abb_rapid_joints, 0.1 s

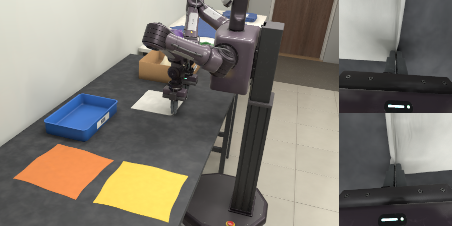R joints 115 24 -122 137 -59 2 107, 287 -89 16, 0 0 -100, 100 0 0, 2. L joints 118 32 -126 140 -59 0 101, 287 123 17, 0 -1 -100, -100 0 0, 2. Torso joints 635. Base. Camera -145 1721 845, 24 -86 -45, -95 -30 6
T_ROB_R: MoveAbsJ [115.4,23.7,-121.9,136.6,-59.4,1.5,107.0], vmax, fine, tool0;
T_ROB_R: g_MoveTo 2.5;
T_ROB_L: MoveAbsJ [118.0,31.6,-126.3,140.0,-58.7,0.2,101.0], vmax, fine, tool0;
T_ROB_L: g_MoveTo 2.4;
Set_torso [634.8];
Set_base [0.0,0.0,0.0];

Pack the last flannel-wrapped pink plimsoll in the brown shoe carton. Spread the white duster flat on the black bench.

T_ROB_R: MoveAbsJ [115.6,23.8,-121.6,137.3,-59.6,1.6,107.6], vmax, fine, tool0;
T_ROB_R: g_MoveTo 20.5;
T_ROB_L: MoveAbsJ [117.9,30.8,-125.9,140.3,-59.1,0.4,102.0], vmax, fine, tool0;
T_ROB_L: g_MoveTo 20.4;
Set_base [0.1,-0.2,0.0];
